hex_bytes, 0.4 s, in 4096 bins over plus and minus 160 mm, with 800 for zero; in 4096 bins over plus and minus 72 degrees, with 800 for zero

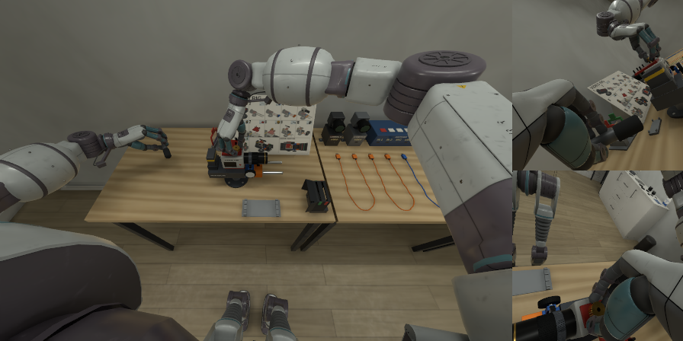R -79 496 472, 8 99 8, -67 11 -73, 19, tips 21 37 153, 34 77 154, 9 77 155. L -430 562 555, 55 77 33, -67 64 -38, 14, tips 21 -39 153, 34 -73 155, 8 -74 154. Base. Head 8 54. Camera 718, 0 81 59, 100 0 0

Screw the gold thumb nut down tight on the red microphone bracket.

7FA7FF802802856C2AF61800800800800800800800800800800800800800800800FFF800800800800800800800800800800800800800800
